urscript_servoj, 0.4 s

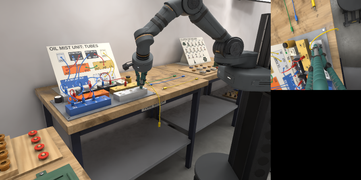R joints -37 23 43 92 -54 66 131, 599 49 887, 5 -50 -87, -93 30 -23, 15. Torso joints 716. Base. Camera 566 995 1184, 6 -94 -33, -100 -7 0
servoj([-0.6450, 0.3959, 0.7480, 1.5973, -0.9488, 1.1528, 2.2857])
rq_move(226)
set_torso([0.716])
set_base([0.000, 0.000, 0.0000])

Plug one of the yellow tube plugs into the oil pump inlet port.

servoj([-0.6580, 0.4201, 0.7165, 1.7034, -0.9590, 1.0120, 2.2820])
rq_move(255)
set_torso([0.715])
